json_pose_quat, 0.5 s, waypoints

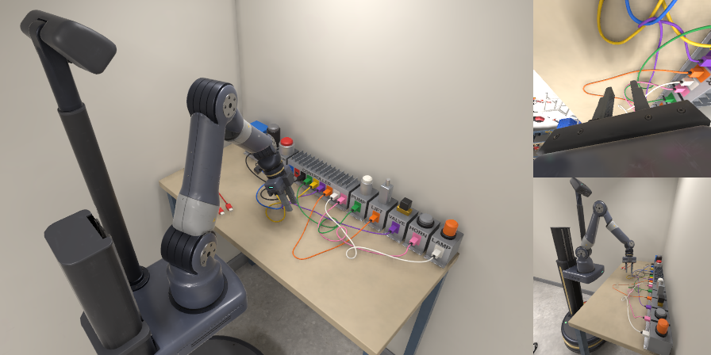R 463 46 95, 17 -40 -90, 92 40 -1, 32. Base. Camera -222 -645 939, 52 61 -60, 75 -66 -3
{"arm": {"position": [0.463, 0.046, 0.095], "rotation": [0.185, 0.533, 0.816, -0.126], "gripper": 0.032}, "base": [0.000, 0.000, 0.000]}

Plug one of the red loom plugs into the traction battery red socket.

{"arm": {"position": [0.387, 0.223, 0.078], "rotation": [0.149, 0.721, 0.657, -0.163]}}
